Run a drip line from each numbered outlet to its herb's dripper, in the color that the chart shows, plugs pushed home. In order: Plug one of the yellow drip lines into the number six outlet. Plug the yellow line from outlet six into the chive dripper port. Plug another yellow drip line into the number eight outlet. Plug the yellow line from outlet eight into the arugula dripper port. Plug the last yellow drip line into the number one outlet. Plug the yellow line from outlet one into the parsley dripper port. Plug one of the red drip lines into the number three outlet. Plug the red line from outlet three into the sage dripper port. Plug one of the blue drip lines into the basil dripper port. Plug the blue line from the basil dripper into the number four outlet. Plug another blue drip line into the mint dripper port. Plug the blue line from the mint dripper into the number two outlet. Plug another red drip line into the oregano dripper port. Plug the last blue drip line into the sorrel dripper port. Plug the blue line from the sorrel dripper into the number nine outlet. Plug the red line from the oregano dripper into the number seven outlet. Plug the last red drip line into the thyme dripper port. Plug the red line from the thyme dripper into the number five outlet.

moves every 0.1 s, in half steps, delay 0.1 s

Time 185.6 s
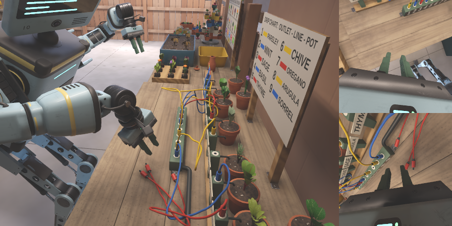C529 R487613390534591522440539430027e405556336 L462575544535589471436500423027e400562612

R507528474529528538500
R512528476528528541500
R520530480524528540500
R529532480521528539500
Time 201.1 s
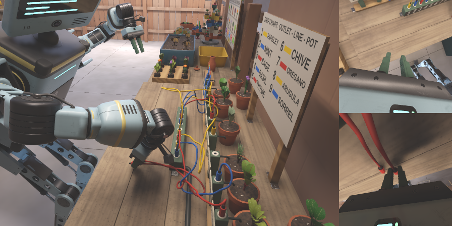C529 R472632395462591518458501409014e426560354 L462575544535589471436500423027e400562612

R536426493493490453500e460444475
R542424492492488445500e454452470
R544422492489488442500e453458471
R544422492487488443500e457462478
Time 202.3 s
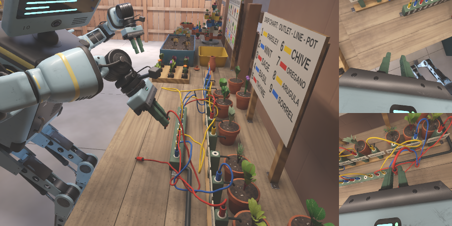C529 R499586389564577495488503401014e408545341 L461575544535589471436500423027e400562612

R605542490
R605552488
R598552488
R582548490e552530546
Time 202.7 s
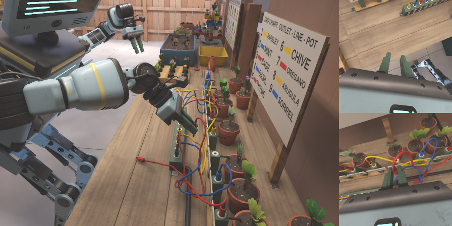C529 R523592387571570493489500401014e420549350 L462575544535589471436500423027e400562612

R562544494e538524539
R537532496e528516528
R518520497
R508510499
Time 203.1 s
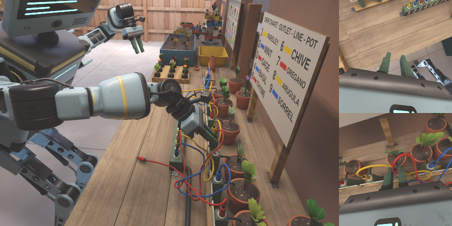C529 R537601385571570492489500401014e429555358 L462575544535589471436500423027e400562612

hold
hold
R500502500
hold
hold
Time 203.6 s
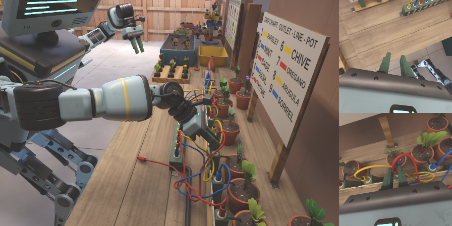C529 R538602385571570492489500401014e429556359 L462575544535589471436500423027e400562612

hold
R499506498499500498500
R499512498499500496500
R499516496499500496500
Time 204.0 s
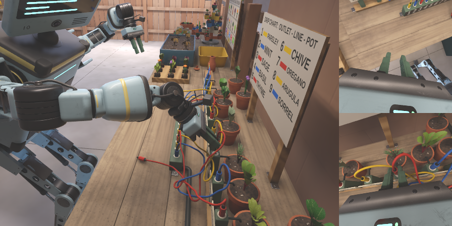C529 R538602385571570492489500401014e429556359 L462575544535589471436500423027e400562612

R501518497
R502522499499500498500
R502524499
R502530499
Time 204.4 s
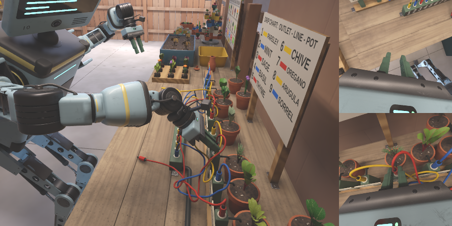C529 R538606385573568492489500401014e429558358 L461575544535589471436500423027e400562612

R504532499
R504536499
R504536499
hold
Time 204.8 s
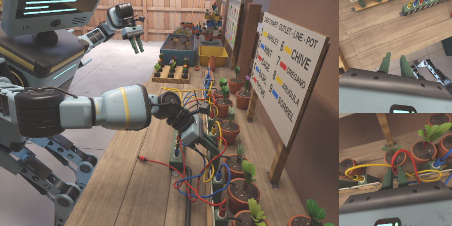C529 R538608385574567492489500401014e429560358 L461575544535589471436500423027e400562612

R504530499
R502522499
R502514499
R500506500
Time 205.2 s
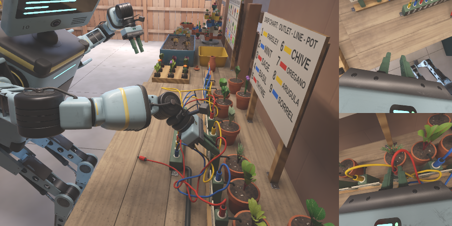C529 R538608385574566492489500401014e429560358 L461575544535589471436500423027e400562612

R498498501
R498496501501500502500
hold
hold
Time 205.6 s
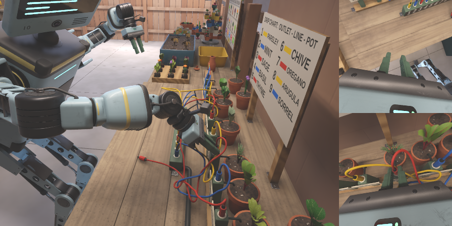C529 R538608385573568492489500401014e429559357 L462575544535589471436500423027e400562612

R498496501500500500510
hold
hold
hold
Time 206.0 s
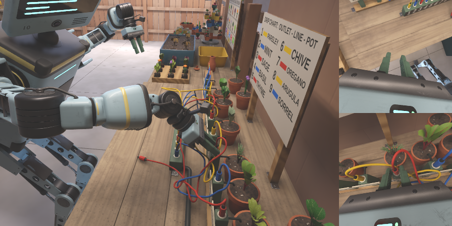C529 R538608385573568492489500401024e429559357 L462575544535589471436500423027e400562612

R496496500e497492499
R489490500e491486493
R473476502e483480483
R455464504
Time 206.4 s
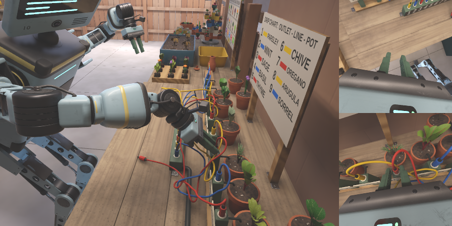C529 R537606385573568492489500401024e428558357 L462575544535589471436500423027e400562612

R435450508
R416440509
R403436509e440464454
R399436511e437464458
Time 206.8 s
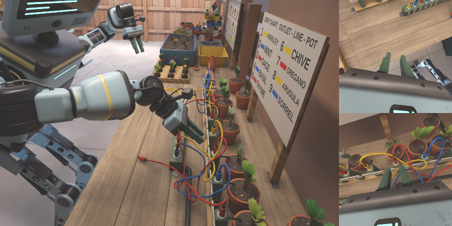C529 R523596386573568492489500401024e419552348 L462575544535589471436500423027e400562612

R404450511505502507500e447476467
R415472513510504515500e459482477
R435502514515504528500
R453532516521506539500
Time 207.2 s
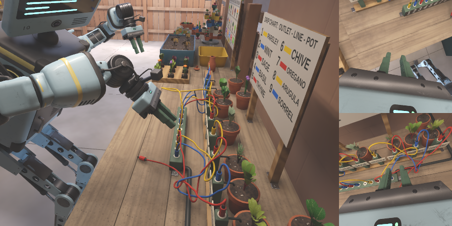C529 R502586389570571494488503401024e407546341 L461575544535589471436500423027e400562612

R467552519525510548500
R473562519526510552500
R475566518525512555503
R475568518523512555500e543516529
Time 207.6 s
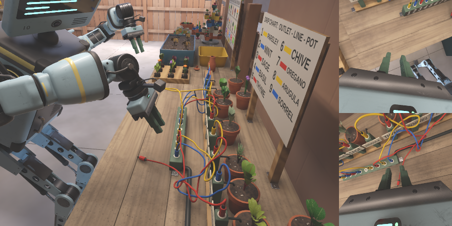C529 R493595393542591504478515404024e410547342 L462575544535589471436500423027e400562612

R476566520521512556500
R476564520517514556500
R475566518515514556500
R475564518513514557500
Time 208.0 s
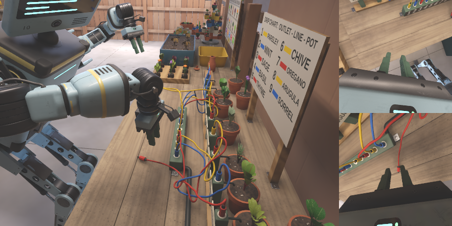C529 R488609397502598518462517409027e420553349 L462575544535589471436500423027e400562612

R477560517510512554500
R479552517508510548500
R483540513506508538500e533536541
R488528507504506526500e522522530
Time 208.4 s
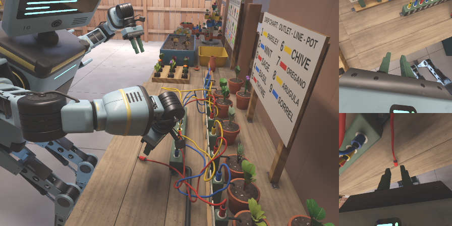C529 R483622401465590527448506415027e431563359 L462575544535589471436500423027e400562612

R493516503501504515500
hold
hold
R500500500
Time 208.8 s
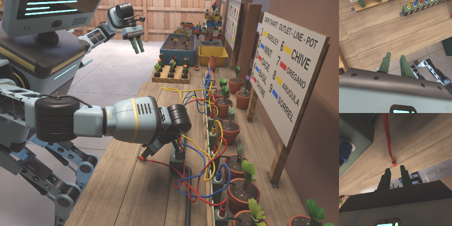C529 R481626402454584530445500416027e434566363 L462575544535589471436500423027e400563612

hold
R495506504498502501500
R485520512497504499500
R479532519499506498500
R479540519499506498500
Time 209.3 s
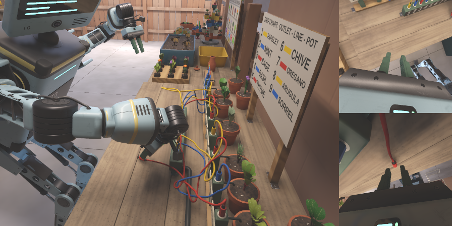C529 R479629403456584530444500417027e433567362 L462575544535589471436500423027e400563612

R485538512499506498500
R494528507
R501516502
R500506500
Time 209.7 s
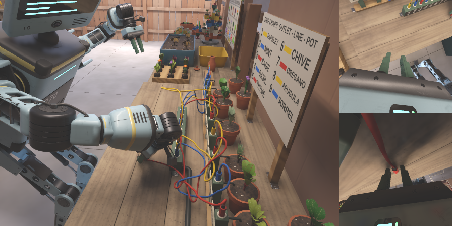C529 R476636406457585531441500419027e432570360 L462575544535589471436500423027e400563612

hold
hold
R500500500500500500473
hold
hold
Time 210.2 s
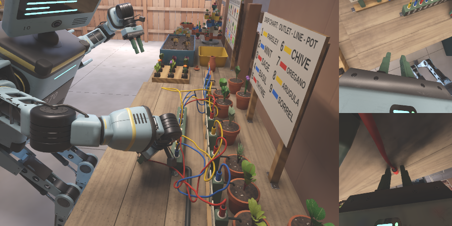C529 R476637406457585531441500419019e432570360 L462575544535589471436500423027e400563612

hold
hold
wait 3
R500490500
R503478501499498498500
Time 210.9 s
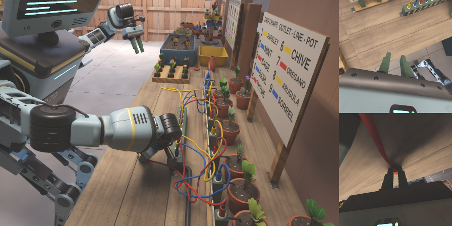C529 R476637406457585531441500419013e432571360 L462575544535589471436500423027e400563612

R505464507498496490500
R508454514498496479500e488460485
R516448524495492465500
R520448535494488455500
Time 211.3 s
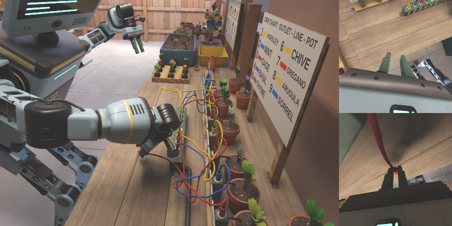C529 R477630407464588530443504418013e430565358 L462575544535589471436500423027e400562612

R525454544491486448500
R529462549487486445500
R531468552486484446500e498454511
R532470556484484446500
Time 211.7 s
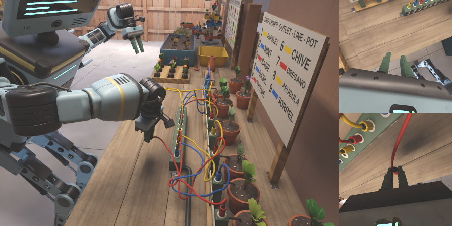C529 R483620416497598520455517412013e427555356 L462575544535589471436500423027e400562612

R531472559482484447500
R530474557478486448500
R530472557476486447500
R532472556474486448500e522462562
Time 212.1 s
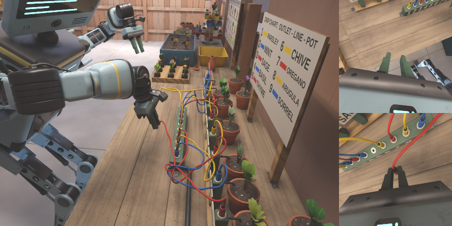C529 R489614427530595510472519406013e429546362 L462575544535589471436500423027e400562612

R535478553473488452500
R542486548475490458500
R553504533482494469500
R560524518486496480500e526522546
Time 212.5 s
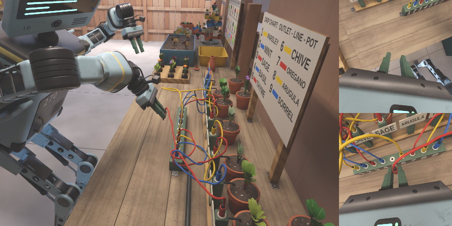C529 R498609440565576496487505401013e434541376 L461575544535589471436500423027e400562612

R560536505e520526531
R551540498e517530521
R535530495499500498500
R518518497
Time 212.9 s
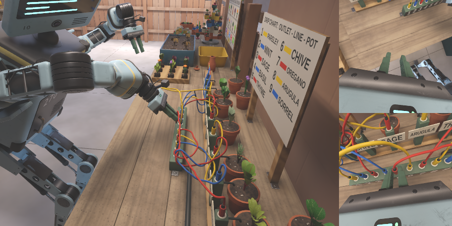C529 R510616442571570492489500401013e439546384 L462575544535589471436500423027e400562612

hold
R502504499
hold
hold
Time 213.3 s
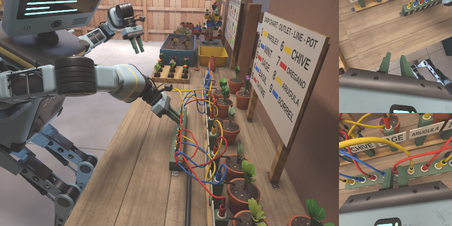C529 R512618442572569492489500401013e440549385 L462575544535589471436500423027e400562612

hold
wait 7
R502506499499500498500
R502510499500500496500
R500516500500500496500
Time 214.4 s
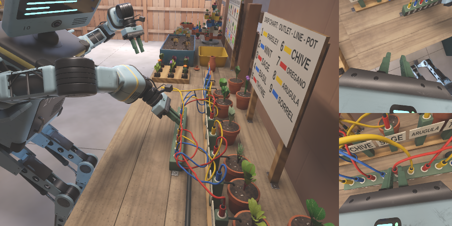C529 R513619442573568492489500401013e440549385 L462575544535589471436500423027e400562612

R499520498
R500522500499500498500
R503522501
R504528500
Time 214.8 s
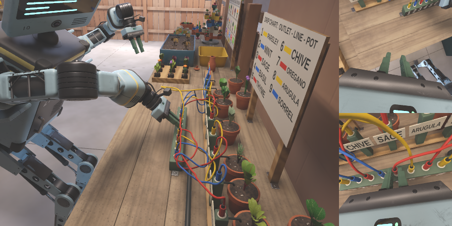C529 R513623441574566492489500401013e441552385 L461575544535589471436500423027e400562612

R504530500
R504534500
R504528500e504512505
R504530500e504506509
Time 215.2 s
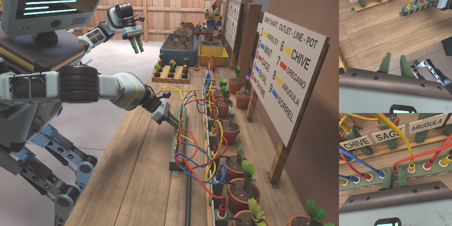C529 R513625441575565492489500401013e442554385 L461575544535589471436500423027e400562612

R504528500e503506507
R503520501e502510499
R502512499e501506497
R500504500e499492503
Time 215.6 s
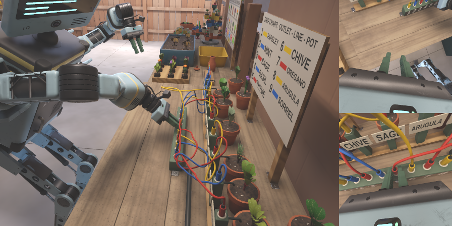C529 R513625441575565492489500401013e442554385 L461575544535589471436500423027e400563612

R498496501e498492501
R498494501
hold
hold
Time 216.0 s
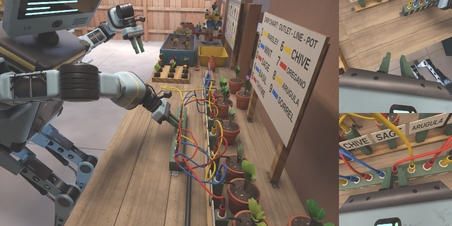C529 R513625441574567492489500401013e441553385 L462575544535589471436500423027e400563612

hold
R498494501500500500511
hold
hold
hold
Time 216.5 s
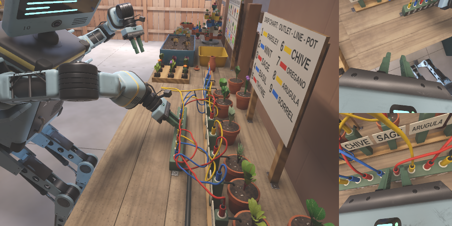C529 R513624441574567492489501401025e441552385 L462575544535589471436500423027e400562612

R500502500
R492494501
R482484503
R469468503
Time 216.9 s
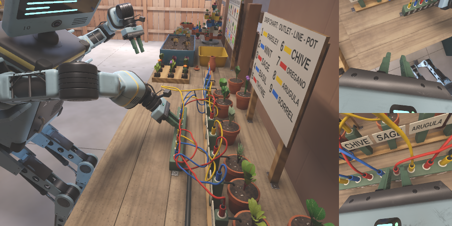C529 R513624441574567492489500401024e441552385 L462575544535589471436500423027e400562612

R455450504500500500506e484458487
R438434506499500503500e477444485
R427422506500500504516e472440483
R420418509502500510500e466434483
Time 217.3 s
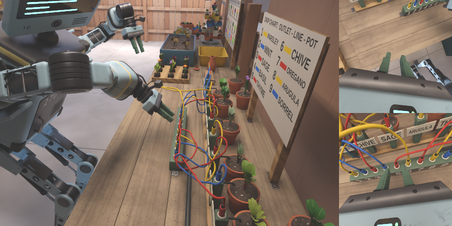C529 R504615442574567492489501401030e438544382 L462575544535589471436500423027e400562612

R414416509501500515524e465442481
R410418511500500517500e472466477
R410422511501500519524e480484476
R418432510501500519500e490498480
